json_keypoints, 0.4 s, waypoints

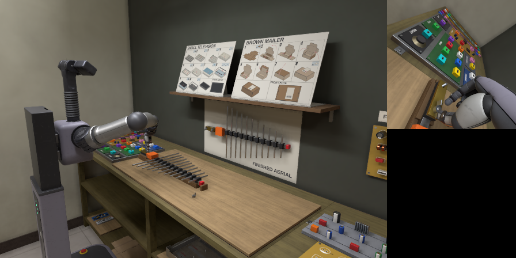R 442 -63 102, -1 -1 -100, 28 96 -1, 5, tips 13 26 105, 13 52 106, 5 37 62, -8 34 56. Base. Camera -315 -1461 572, 61 76 -22, 78 -62 0
{"arm": {"points": [442.9, -61.2, 222.0, 438.3, -74.8, 102.2, 445.4, -50.4, 101.9], "thumb": [12.7, 26.4, 104.5], "index": [12.8, 52.4, 105.6], "middle": [5.3, 36.5, 62.1], "ring": [-8.3, 33.6, 55.6]}, "base": [0.0, 0.0, 0.000]}

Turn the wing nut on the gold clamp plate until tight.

{"arm": {"points": [440.8, -60.7, 219.5, 450.3, -70.1, 99.6, 432.0, -52.1, 99.5], "thumb": [12.8, 26.2, 104.6], "index": [13.4, 53.1, 105.7], "middle": [5.2, 36.6, 61.1], "ring": [-8.3, 33.6, 55.7]}, "base": [0.1, 0.1, 0.000]}
